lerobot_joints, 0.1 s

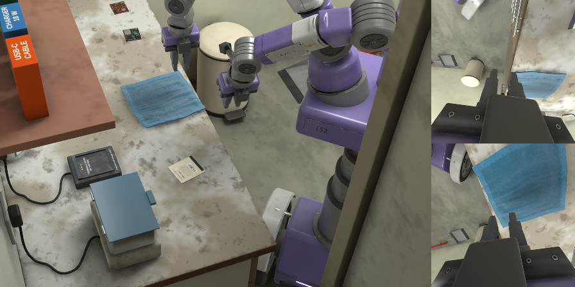R joints 60 12 -25 119 3 30 -123, 72 -552 946, -2 -2 -100, 62 -79 0, 22. L joints -60 70 13 79 -3 44 109, 162 -365 955, -24 -22 -95, 63 -78 3, 21. Torso joints 269. Camera 1368 25 2164, -64 -23 -74, -37 93 4
{"right_j1.pos": 59.7, "right_j2.pos": 11.6, "right_j3.pos": -25.1, "right_j4.pos": 118.7, "right_j5.pos": 2.5, "right_j6.pos": 30.0, "right_j7.pos": -123.2, "right_grip.pos": 24, "left_j1.pos": -60.1, "left_j2.pos": 69.6, "left_j3.pos": 12.9, "left_j4.pos": 79.2, "left_j5.pos": -3.3, "left_j6.pos": 43.7, "left_j7.pos": 109.5, "left_grip.pos": 23, "t1.pos": 268.5}

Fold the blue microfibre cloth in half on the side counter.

{"right_j1.pos": 67.6, "right_j2.pos": 15.1, "right_j3.pos": -22.4, "right_j4.pos": 116.4, "right_j5.pos": 8.1, "right_j6.pos": 28.3, "right_j7.pos": -136.8, "right_grip.pos": 24, "left_j1.pos": -63.1, "left_j2.pos": 76.9, "left_j3.pos": 14.2, "left_j4.pos": 70.2, "left_j5.pos": -3.5, "left_j6.pos": 43.2, "left_j7.pos": 115.5, "left_grip.pos": 23, "t1.pos": 269.3}
